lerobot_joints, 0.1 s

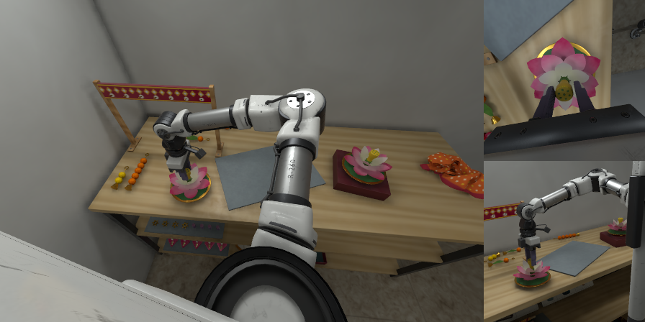R joints 5 102 -104 107 -83 73 -5, 578 348 98, 0 0 -100, -97 -24 0, 37. Torso joints 634. Base. Camera 243 23 662, 61 19 -77, 30 -95 0
{"j1.pos": 5.4, "j2.pos": 101.7, "j3.pos": -104.0, "j4.pos": 106.7, "j5.pos": -82.6, "j6.pos": 73.5, "j7.pos": -5.0, "grip.pos": 33, "t1.pos": 634.5, "forward.pos": 0.0, "left.pos": 0.0, "turn_left.pos": 0.0}

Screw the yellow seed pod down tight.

{"j1.pos": 5.7, "j2.pos": 100.6, "j3.pos": -103.0, "j4.pos": 106.6, "j5.pos": -83.2, "j6.pos": 74.7, "j7.pos": -32.0, "grip.pos": 33, "t1.pos": 634.5, "forward.pos": 0.0, "left.pos": 0.0, "turn_left.pos": 0.0}
